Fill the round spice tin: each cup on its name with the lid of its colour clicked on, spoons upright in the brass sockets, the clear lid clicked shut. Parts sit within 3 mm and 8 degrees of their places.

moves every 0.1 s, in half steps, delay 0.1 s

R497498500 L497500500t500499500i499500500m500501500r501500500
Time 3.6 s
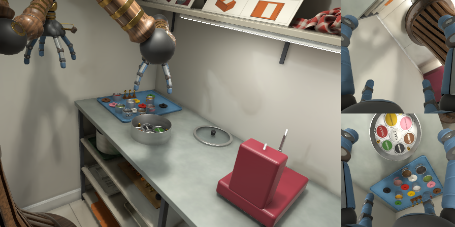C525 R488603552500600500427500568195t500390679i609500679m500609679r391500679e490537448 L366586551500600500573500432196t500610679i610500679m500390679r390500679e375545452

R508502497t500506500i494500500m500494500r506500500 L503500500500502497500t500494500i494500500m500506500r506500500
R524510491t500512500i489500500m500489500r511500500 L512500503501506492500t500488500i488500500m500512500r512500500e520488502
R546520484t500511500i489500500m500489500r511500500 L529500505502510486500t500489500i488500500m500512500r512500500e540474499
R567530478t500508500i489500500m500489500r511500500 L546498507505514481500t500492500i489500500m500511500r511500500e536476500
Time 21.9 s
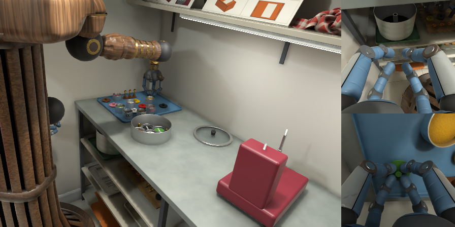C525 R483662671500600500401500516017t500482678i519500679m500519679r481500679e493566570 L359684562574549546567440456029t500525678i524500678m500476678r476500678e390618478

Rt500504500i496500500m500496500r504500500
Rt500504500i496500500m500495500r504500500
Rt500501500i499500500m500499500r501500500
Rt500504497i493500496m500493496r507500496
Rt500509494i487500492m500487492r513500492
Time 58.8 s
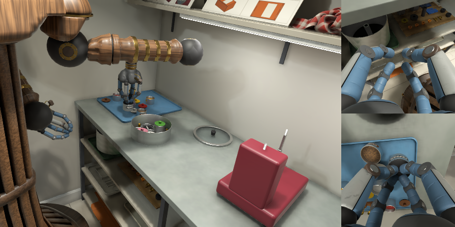C525 R455638582499600500402499521009t500487678i517501679m499515678r488500678e521548504 L379683554584549522551440439029t500525678i524500678m500476678r476500678e384617464

R564472445500518500500
R575484434500520500500e525484406
R576494431498520501500e524486398
R573500435497518499500e517494407
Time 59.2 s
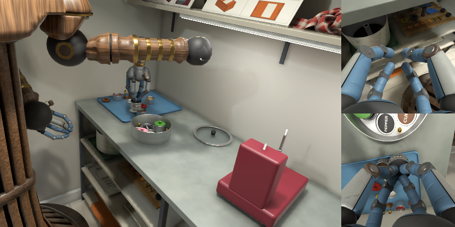C525 R469632571499600501406499534009t500487678i517501679m499515678r488500678e527544486 L379684554584549522551440439029t500525678i524500678m500476678r476500678e384617464

R564502440497514499500e511498418
R547508456499510498500e507502435
R528512474e503504460
R510506487
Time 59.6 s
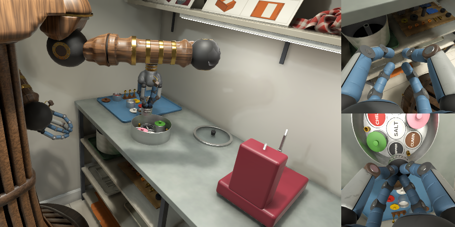C525 R484633558499600500410499544009t500487678i517501679m499515678r488500678e530543467 L379684554584549522551440439029t500525678i524500678m500476678r476500678e384618464

R501498497i481499490m502482490r517501490
hold
hold
hold
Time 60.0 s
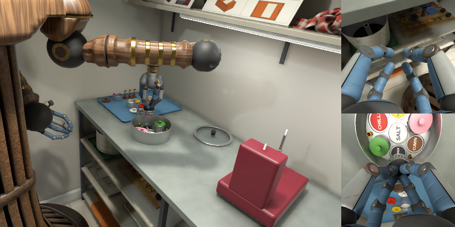C525 R485634557500600500410500544009t500487678i517501679m500516679r488500678e530543465 L379684554584549522551440439029t500525678i524500678m500476678r476500678e384618464

R499512498
R499530498
R497548499
R497558499
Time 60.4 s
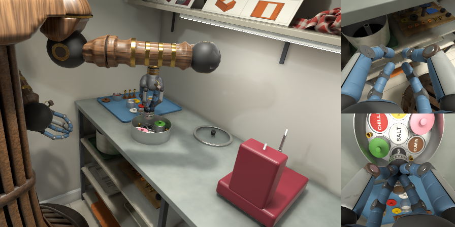C525 R486637557500600500410500544009t500487678i517501679m500516679r488500678e530546465 L379684554584549522551440439029t500525678i524500678m500476678r476500678e384618464

R497552499e500530504
R497540499e498520507
R497526499i480499488
R497516499
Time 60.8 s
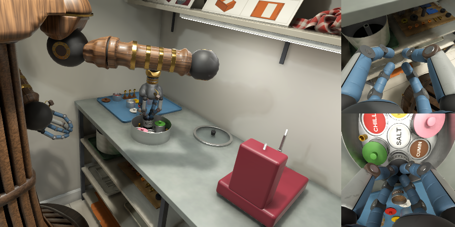C525 R486649557500600500410500544009t500487678i517501679m500516679r488500678e530552467 L379684554584549522551440439029t500525678i524500678m500476678r476500678e384617464

R497510499
R497512499
hold
hold
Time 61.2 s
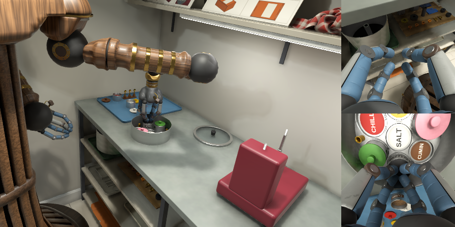C525 R486653557500600500410500544009t500487678i517501679m500515679r488500678e530555467 L379684554584549522551440439029t500525678i524500678m500476678r476500678e384618464

hold
R497498499
hold
hold
hold
R497498499
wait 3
Rt500508496i486499492m501487493r512500493
R497500499t500502499i496500498m500496498r504500498
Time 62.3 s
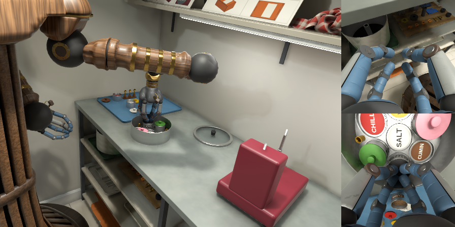C525 R486653557500600500410500544009t500487678i517501679m500516679r488500678e530555467 L379684554584549522551440439029t500525678i524500678m500476678r476500678e384618464

R496502500t500499500i501500500m500501500r499500500
Ri501500500m500501500r499500500
Rt500499500i501500500m500502500r498500500
Rt500499500i502500500m500503500
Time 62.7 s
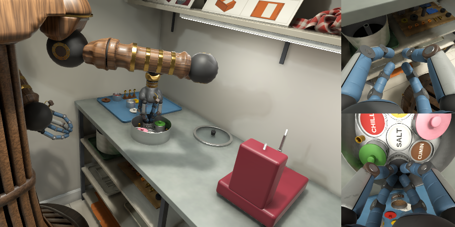C525 R486653557500600500410500544012t500485679i519500679m500516679r486500679e530555467 L379684554584549522551440439029t500525678i524500678m500476678r476500678e384618464

Rt500499499
Rt500499499i502500500m500504501r498501500
Rm500504501
R496500500m500505501r498501500
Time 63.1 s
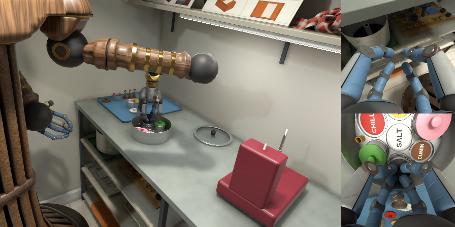C525 R486653557500600500410500544013t500483678i520500679m499516678r485500678e530555466 L379684554584549522551440439029t500525678i524500678m500476678r476500678e384618464

R496494500
R496480501
R496464501i499500500m500505502
R496450506t500499500i498500500m500499500r498500500
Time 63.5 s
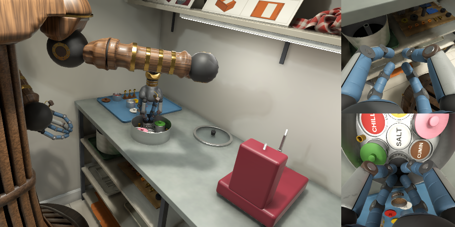C525 R486650557500600500410500544017t500483678i521500679m500520679r484500678e530554466 L379684554584549522551440439029t500525678i524500678m500476678r476500678e384618464

R491446516t500499501
R484456541m500497500e495478543
R479470566498502501500r499500501e492486572
R473482584e487500587
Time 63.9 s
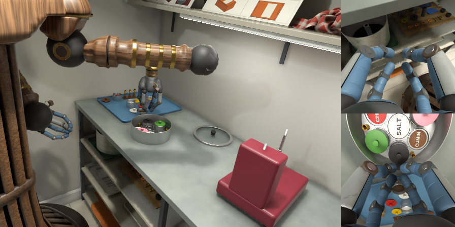C525 R484640563500600500410500544017t500482679i519500679m500519679r482500678e529548471 L379683554584549522551440439029t500525678i524500678m500476678r476500678e384618464

R468492592500502500500e483510593
R467496595e478510592
R468496594502502499500e472508593
R468498592e469508590
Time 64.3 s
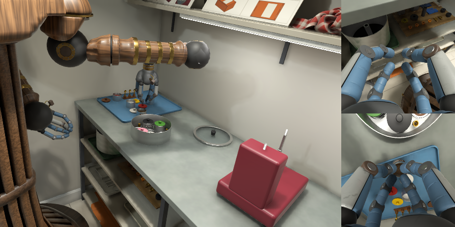C525 R477638584499600499411500546016t500482679i519500679m500519679r482500679e525549492 L379684554584549522551440439029t500525678i524500678m500476678r476500678e384618464

R467498595502502499500
R468498594
R468498594502502499500
R468498594e450506584
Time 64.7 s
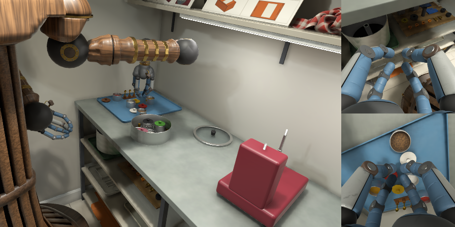C525 R470638606499600499412500547016t500482679i519500679m500518679r482500679e517551512 L379684554584549522551440439029t500525678i524500678m500476678r476500678e384618464

R468498594504502499500e447504579
R468500594e440508582
R468504592
R471510585
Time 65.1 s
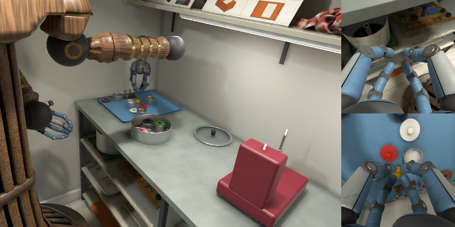C525 R464639628499600499412500548016t500482679i519500679m500518679r482500679e505552531 L379683554584549522551440439029t500525678i524500678m500476678r476500678e384617464

R477522567502502499500
R486526542
R493524520
hold
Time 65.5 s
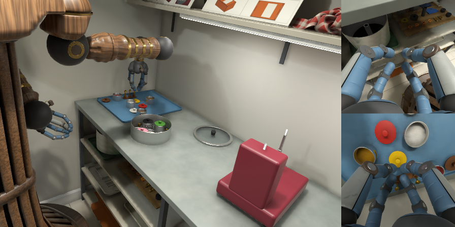C525 R459643641499600499413500549016t500482679i519500679m500518679r482500679e493557543 L379684554584549522551440439029t500525678i524500678m500476678r476500678e384617464

R499502498
hold
hold
R497512499501500497500t500497500i502500500m500502500r498500500
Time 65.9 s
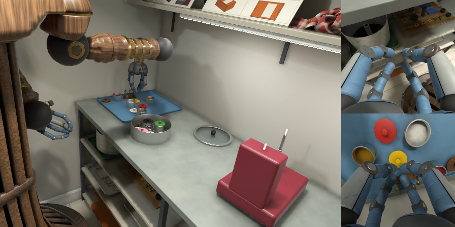C525 R459645641499600500413499549016t500482679i519500679m500518679r482500679e492558543 L379684554584549522551440439029t500525678i524500678m500476678r476500678e384617464

R497526499
R497540499
R498550501
R496552500e487530505
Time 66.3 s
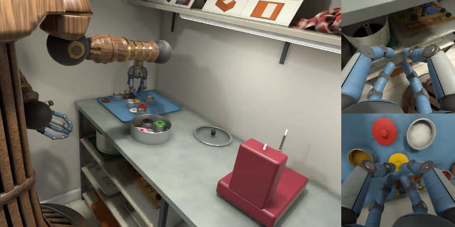C525 R460652641500600500413500549021t500479679i520500679m500520679r480500679e491561544 L379684554584549522551440439029t500525678i524500678m500476678r476500678e384617464

R496542500502500499500e491520504
R497528499
R499518498
hold
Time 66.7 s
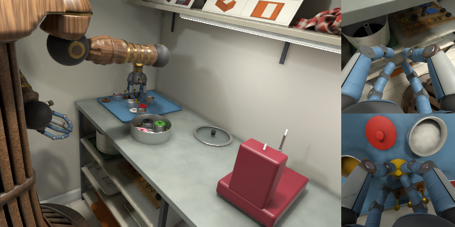C525 R459661641500600500413500549021t500479679i521500679m500520679r480500679e490566544 L379684554584549522551440439029t500525678i524500678m500476678r476500678e384617464

R497500499
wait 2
Rt500503500i497500500m500497500r503500500
Rt500505500i495500500m500495500r506500500
Rt500505500i495500500m500494500
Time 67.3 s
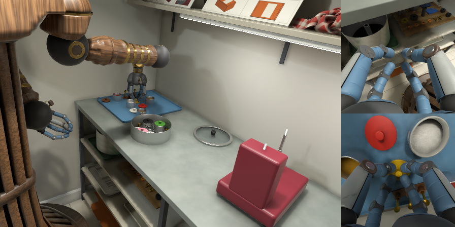C525 R459661641500600500413500549018t500481679i519500679m500519679r481500679e490567544 L379684554584549522551440439029t500525678i524500678m500476678r476500678e384617464

R497500499t500506500i494500500m500494500r506500500
Rt500501499i498500499m500498499r502500499
Rt500505496i492500495m500492495r509500495
Rt500510494i485500491m500485491r515500491
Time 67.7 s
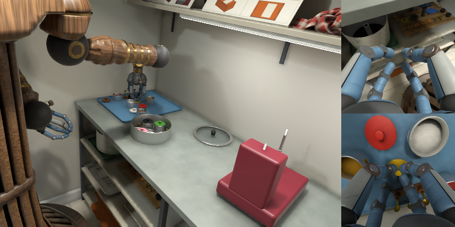C525 R459661641500600501413500549012t500484679i516500680m500516680r484500680e490567544 L379684554584549522551440439029t500525678i524500678m500476678r476500678e384617464

Rt500513493i482500489m500482489r518500489
Rt500512493
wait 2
Rt500511494
R497496499
R497482499
R497464499
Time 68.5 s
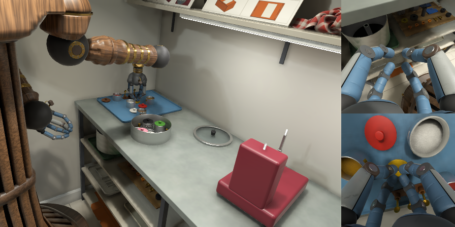C525 R459661641500600500413500549010t500485678i515500679m500515679r486500679e490567544 L379684554584549522551440439029t500525678i524500678m500476678r476500678e384617464

R497446499
R499434498e505464502
R511434500e505462502
R524442501
